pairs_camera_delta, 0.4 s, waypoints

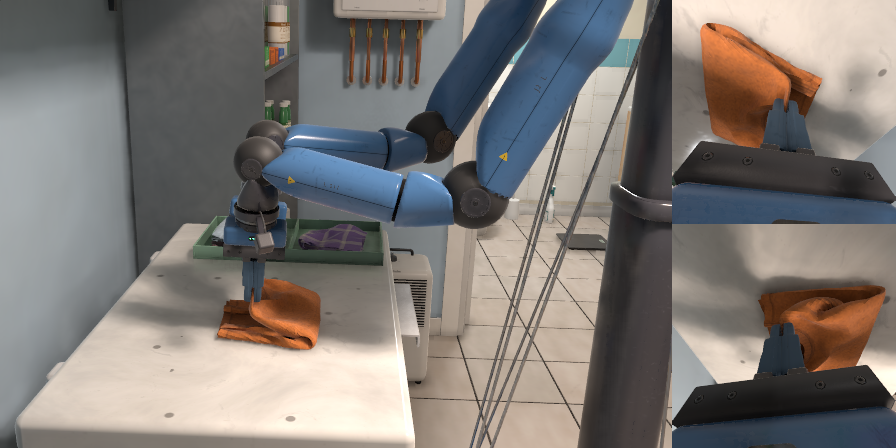R -150 79 1191, -15 98 16, 98 14 11, 3. L -135 110 1108, -9 91 41, -99 -6 -8, 4. Base. Camera 502, 2 -96 -29

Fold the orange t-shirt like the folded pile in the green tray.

R: position x=-23 y=+24 z=+7 rotation rx=+0.0 ry=+0.0 rz=+0.1 grip=+3 | L: position x=-22 y=+20 z=+5 rotation rx=+0.4 ry=+0.6 rz=-2.1 grip=+2
